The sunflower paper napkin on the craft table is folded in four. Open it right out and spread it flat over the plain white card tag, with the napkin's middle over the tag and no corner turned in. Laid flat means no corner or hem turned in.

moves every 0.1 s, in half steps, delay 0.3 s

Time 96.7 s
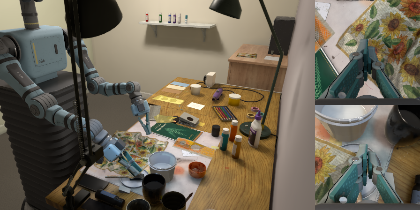C524 R483654438570569482491484402000e389602472 L490651505533579449407518468000e418614563

L426500481489524520500
L442500485488522518500
L453502488490518515500
L454502490490518515500
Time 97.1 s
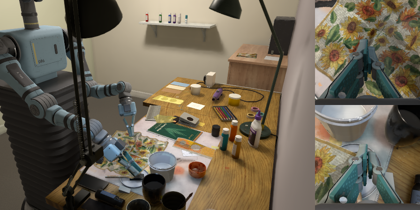C524 R483654438570569482491484402000e389602472 L470651501516579441402507482000e408618562

L449508489490518515500
L454516490489518513500
L467524495493512510500
L482530501
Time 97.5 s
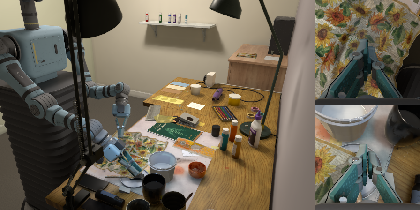C524 R483654438570569482491484402000e389602472 L458651498499575434400495496000e406619564

L490534503498500501500
L491532505496500499500
L491524505
L490516507
